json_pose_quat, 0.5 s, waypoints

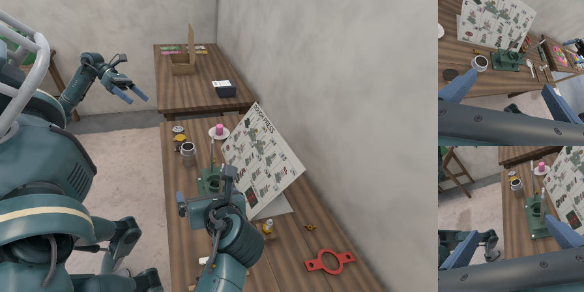R 369 -231 319, 21 81 -55, 95 -30 -7, 110. L 369 255 331, 45 -74 -49, -63 -66 42, 110. Base. Camera 209 -491 749, 44 60 -67, 83 -56 5
{"right": {"position": [0.369, -0.231, 0.319], "rotation": [0.306, -0.719, -0.507, -0.363], "gripper": 0.110}, "left": {"position": [0.369, 0.255, 0.331], "rotation": [0.349, 0.835, -0.224, 0.362], "gripper": 0.110}, "base": [0.000, 0.000, 0.000]}

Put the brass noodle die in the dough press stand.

{"left": {"position": [0.457, 0.284, 0.298], "rotation": [0.232, 0.887, -0.300, 0.265], "gripper": 0.076}}
